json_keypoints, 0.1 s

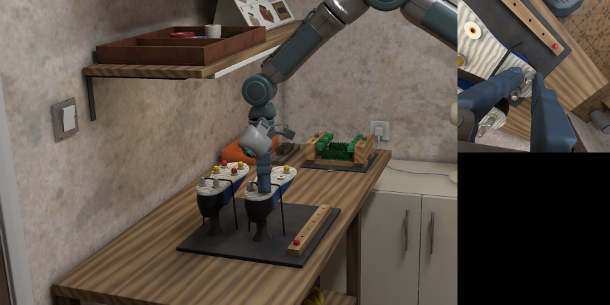R 655 -38 985, -2 6 -100, -16 98 7, 23. Camera 476 1542 1557, 16 -94 -29, -99 -15 -5
{"arm": {"points": [656.8, -45.4, 1104.9, 658.4, -58.8, 983.7, 651.3, -16.6, 986.6]}}

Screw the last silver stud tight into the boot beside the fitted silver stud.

{"arm": {"points": [657.5, -45.4, 1104.7, 657.4, -53.5, 984.0, 654.5, -23.8, 985.7]}}
